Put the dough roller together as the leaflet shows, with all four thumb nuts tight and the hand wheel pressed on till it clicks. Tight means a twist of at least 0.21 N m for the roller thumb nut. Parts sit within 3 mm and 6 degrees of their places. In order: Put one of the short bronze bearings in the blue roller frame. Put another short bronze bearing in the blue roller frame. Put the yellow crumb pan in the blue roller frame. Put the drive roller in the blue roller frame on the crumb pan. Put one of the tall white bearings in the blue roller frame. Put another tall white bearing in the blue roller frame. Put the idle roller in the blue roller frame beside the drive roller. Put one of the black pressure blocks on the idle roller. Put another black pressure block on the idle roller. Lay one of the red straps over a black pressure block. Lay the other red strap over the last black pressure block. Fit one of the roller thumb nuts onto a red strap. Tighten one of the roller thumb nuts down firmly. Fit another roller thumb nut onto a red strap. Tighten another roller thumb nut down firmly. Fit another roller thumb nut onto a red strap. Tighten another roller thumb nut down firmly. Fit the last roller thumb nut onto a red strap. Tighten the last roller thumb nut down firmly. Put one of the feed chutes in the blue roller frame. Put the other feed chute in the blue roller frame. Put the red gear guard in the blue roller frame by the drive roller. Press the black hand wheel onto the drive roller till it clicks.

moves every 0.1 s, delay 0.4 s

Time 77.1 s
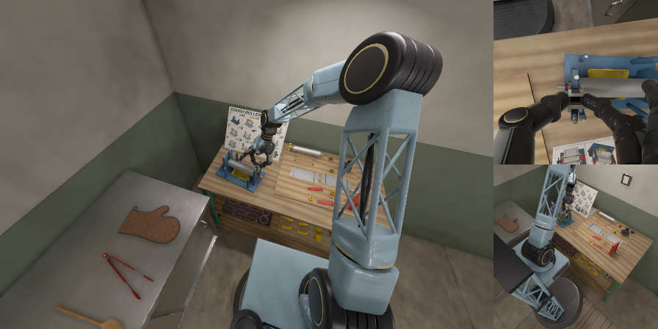C552 R518683396484597484414495551015t500479676i530602673m500517678r470602673e568534330 E517552

R502507499t500508497i500495502m500487495r500495502
R502505499t500504499i500496502m500492497r500497502
Rt500503499i500501500m500493498r500501500
Rt500504499i500502499m500491497
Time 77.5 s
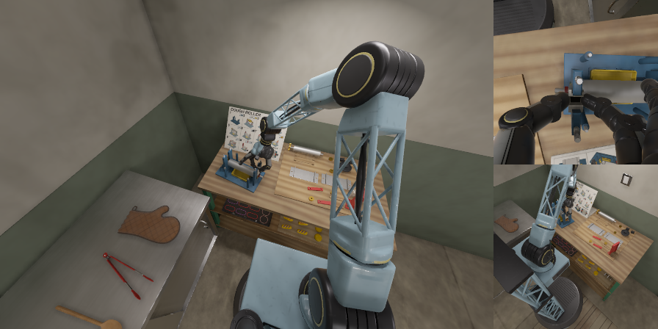C552 R518691396484597484414495551014t500480675i530601673m500517678r470601673e568539335 E517552

Rt500505498i500501500m500489496r500501500
R501501500t500506498i500499500m500488495r500498501
Rt500505498m500490496r500498501
Rt500502499i500499500m500497499r500499500
R502500500t500499500i500501500m500501500r500501499
R502499500
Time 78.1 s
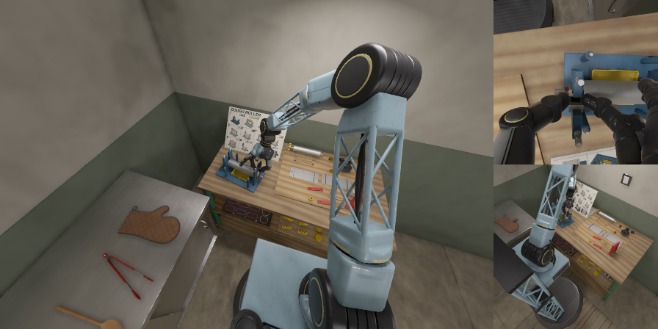C552 R518693396484598484414494551014t500480675i530598675m500517678r470598675e568539336 E517552

R501498500t500499500i500501500m500501500
R501493499t500499500m500501500
R501484499t500496500m500503500
R501469500t500493500i500509495m500507500r500509496
R505458500500501500500t500492500i500517490m500508500r500515492
R527463496499505500500i500516490r500516490
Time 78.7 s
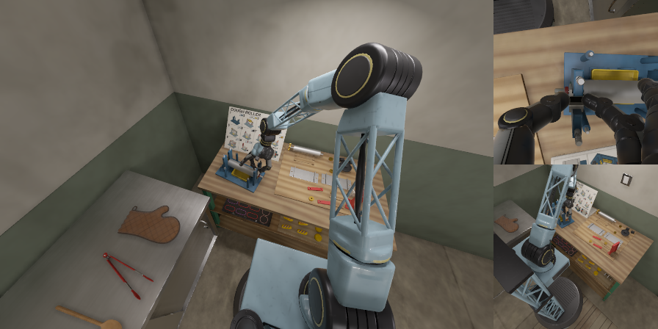C552 R518692396484598484414495551017t500479676i530598675m500519679r470597675e568539336 E517552

R552475492498508501500i500516489r500516489
R567488491497511501500i500511491r500513490
R570496490496512501500i500508493
R569500490497511501500r500503497
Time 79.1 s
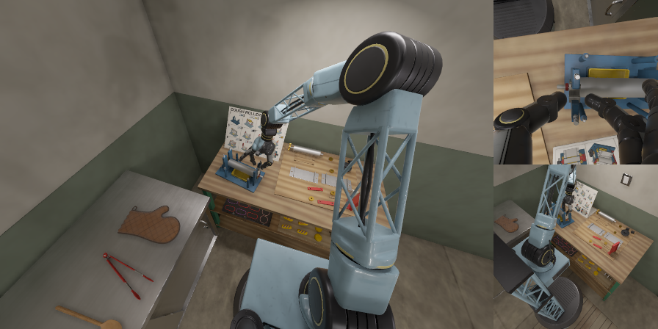C552 R518680396484598485415494552029t500473676i530606671m500525679r470606671e568533329 E517552

R571502490497510501500i500505496r500504496
R571503490497510501500
R570503491498509501500
R569503491498509501500i500504497
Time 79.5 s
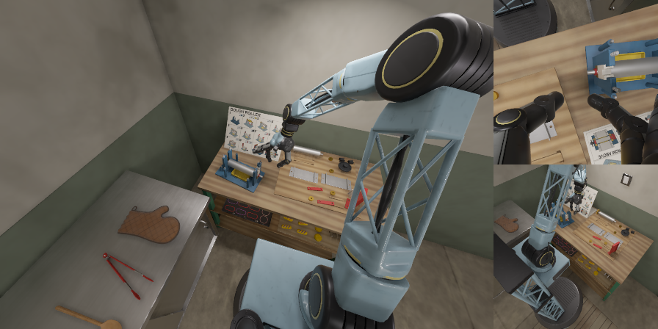C552 R543672393481597484423495564035t500470676i530620661m500528679r470622660e579527320 E517552

R570503490498510501500
R570504490498510501500i500501499
R569503490498509501500
R569502490498509501500
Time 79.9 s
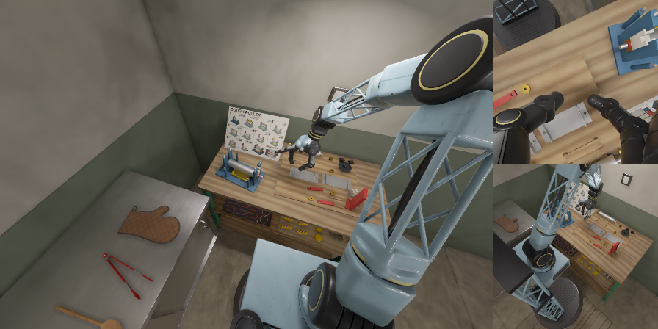C552 R572673388477596484434496575035t500470676i530623659m500528679r470621660e593526314 E517552

R570503489498509501500
R569504490498510501500
R569504491499510501500
R569504491499509501500
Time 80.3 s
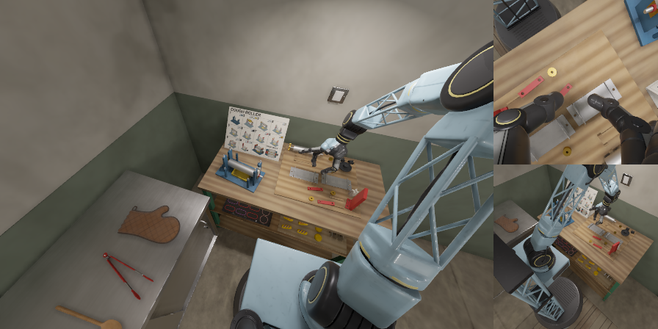C552 R602674384473595486445497584035t500470676i530625657m500528679r470621660e606529311 E517552

R570504490498510501500
R569506489498511502500
R568509489499511502500e522518501
R563518489499511502500
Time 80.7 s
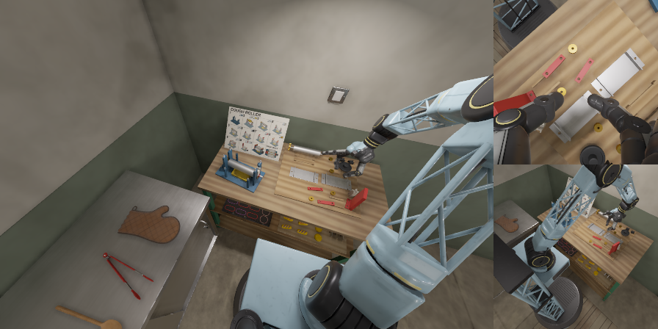C552 R627674380469594487456498590035t500470676i530625657m500528679r470621660e619535308 E517552

R552526490499511502500
R527534492499508501500
R503537495500504500500
R488537498
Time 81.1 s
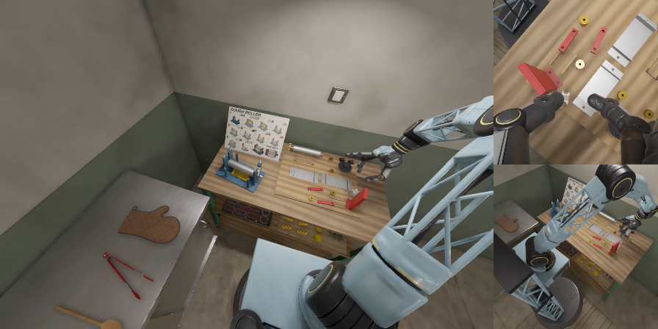C552 R660676375464593491472499596035t500470676i530624657m500528679r470621660e632544307 E517552

R487534498
R490530498
R491524498
R494516499
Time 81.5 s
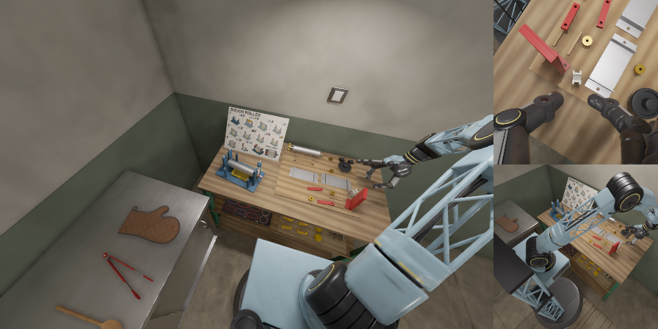C552 R673689372461592494484500599035t500470676i530624657m500528679r470621660e642555309 E517552

R498509499500501500500
hold
hold
hold
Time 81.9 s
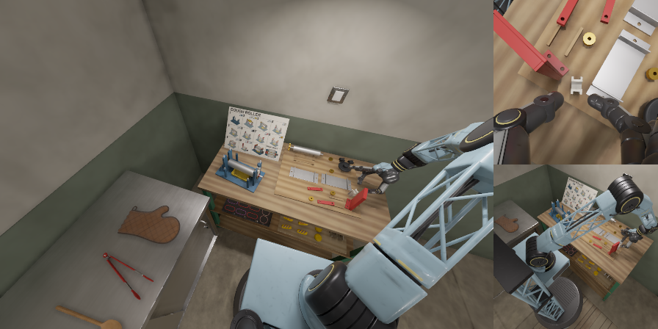C552 R668702371461592494484500599035t500470676i530624657m500528679r470621660e644560311 E517552

R501502500
R500504500500499500500
R499506500
R499507500501499500500
R499507500
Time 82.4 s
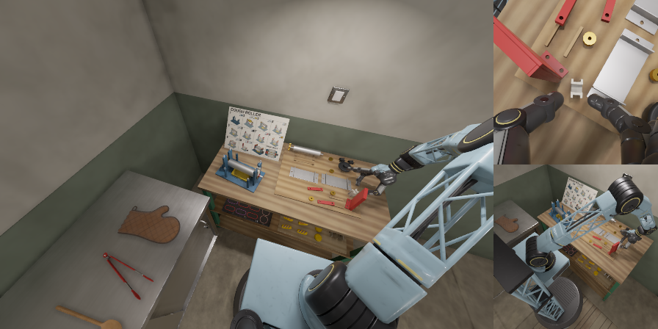C552 R667704370461592494485500599035t500470676i530624657m500528679r470621660e644560311 E517552

R499507500
R499507500
R499506500
R499506500
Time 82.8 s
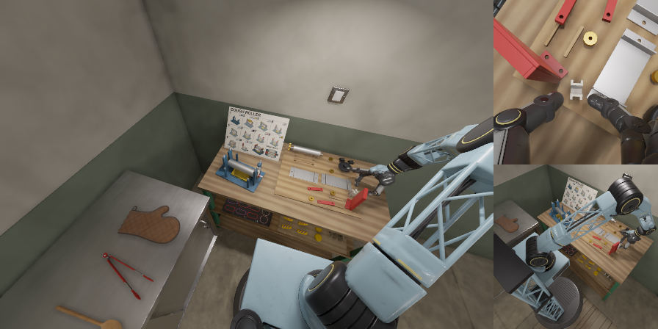C552 R666705370461592494483499599035t500470676i530624657m500528679r470621660e644561312 E517552

R499507500
R499507499
R499507499
R499506499
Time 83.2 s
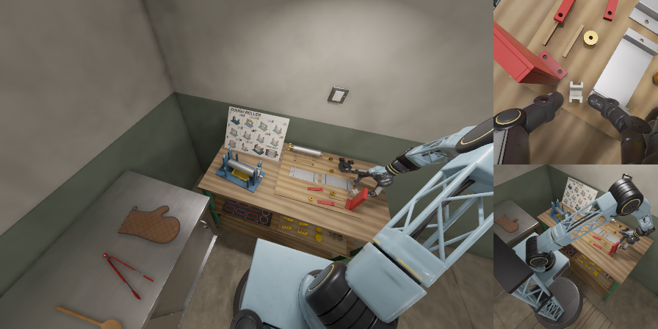C552 R666708371461592495483499599035t500470676i530624657m500528679r470621660e645562312 E517552

R499507500
R499506500
R499505500
R500504500
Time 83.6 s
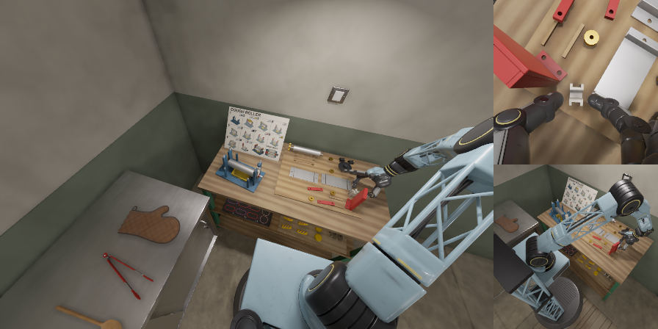C552 R665710370461592494483499599035t500470676i530624657m500528679r470621660e645563313 E517552

hold
hold
hold
Rt500502500m500496499r500504497
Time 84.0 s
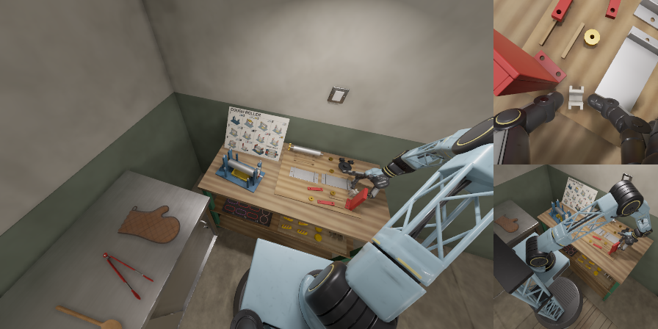C552 R664712370461592495483499599035t500470676i530624657m500528679r470621660e645564313 E517552

Rt500504500m500494499
Rt500504500m500494500
Rt500504500m500495500
Rt500504500m500495500
Rt500504500m500495500
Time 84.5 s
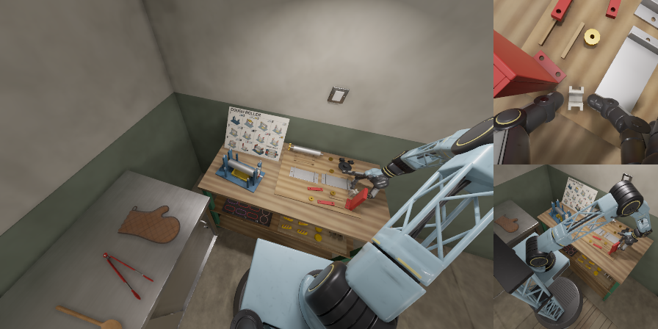C552 R664713370461592495483499599034t500470676i530624657m500528678r470622660e645564313 E517552

Rt500504500m500495500
Rt500504500m500495500
Rt500501500m500497499
Rt500503499i500497503m500493497r500496504
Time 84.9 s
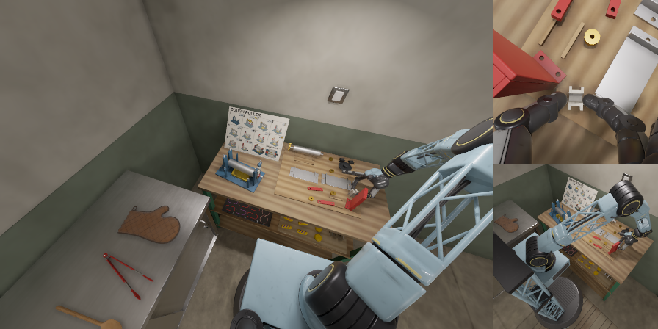C552 R664713370461592495483499599021t500476676i530624657m500520678r470625657e645564313 E517552

Rt500506497i500493506m500489495r500493506
Ri500493506r500493506
R502499500t500508497i500492506m500489496r500492506
R504492500i500492506r500492506
R506482501500499500500i500492506r500492506
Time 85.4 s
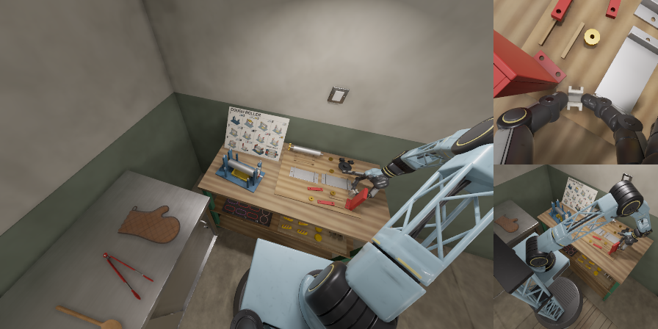C552 R664713370461592495483499599017t500477676i530624657m500518679r470625657e645564313 E517552

R508468503500497500500i500492505m500489496r500492505
R505457506500495500500t500507498i500492505r500492505
R492449511500493500500t500508498m500488496r500493504
R474449515500491500500t500509497i500494503m500486495r500493504
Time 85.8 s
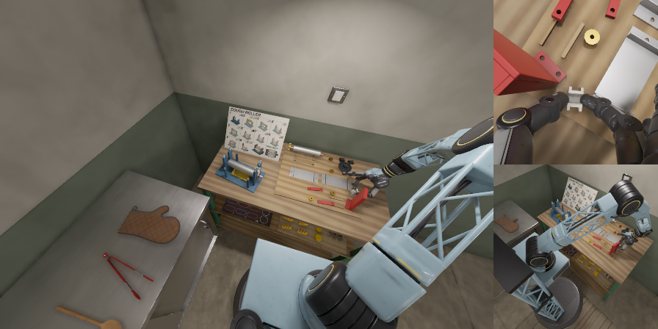C552 R664711370461592494483499599015t500478675i530614665m500517677r470614665e645563313 E517552

R457459517499490500500i500495503
R445472517499490500500i500495502r500496502
R439483517499492501500i500496502r500497501
R437487516499493501500r500497501
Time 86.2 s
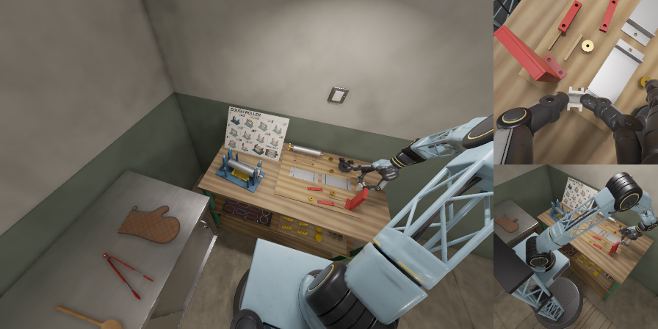C552 R664693373462592492477499597015t500478675i530605672m500517678r470605672e640554310 E517552

R437490516500493501500i500496501r500497501
R436491516500493501500i500497501r500497501
R436491516500493501500
R436490516500493500500
